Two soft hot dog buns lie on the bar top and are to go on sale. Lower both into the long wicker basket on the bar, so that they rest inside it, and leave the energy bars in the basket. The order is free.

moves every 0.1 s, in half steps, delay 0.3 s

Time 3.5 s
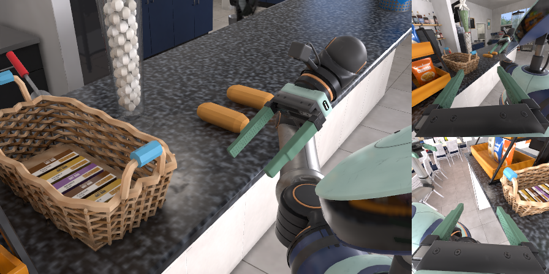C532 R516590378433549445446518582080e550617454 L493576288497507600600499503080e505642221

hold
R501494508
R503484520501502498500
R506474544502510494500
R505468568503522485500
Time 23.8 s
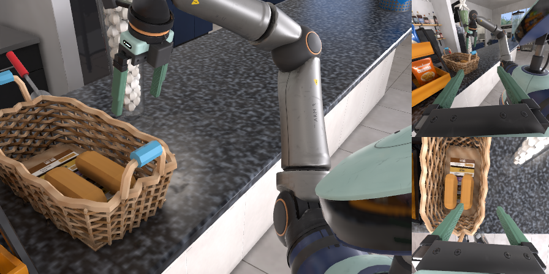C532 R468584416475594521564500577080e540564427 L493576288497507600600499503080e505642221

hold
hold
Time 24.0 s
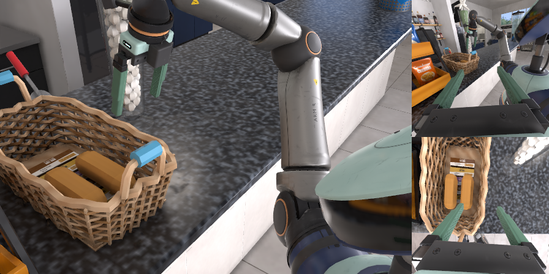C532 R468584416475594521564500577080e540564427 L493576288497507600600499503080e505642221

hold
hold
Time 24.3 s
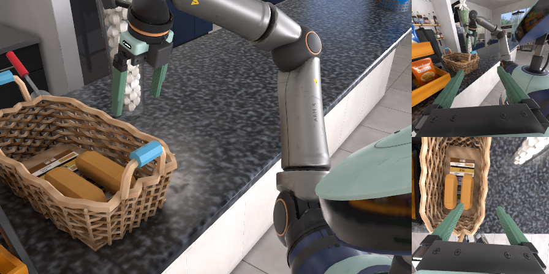C532 R468584416475594521564500577080e539564427 L493576288497507600600499503080e505642221

done
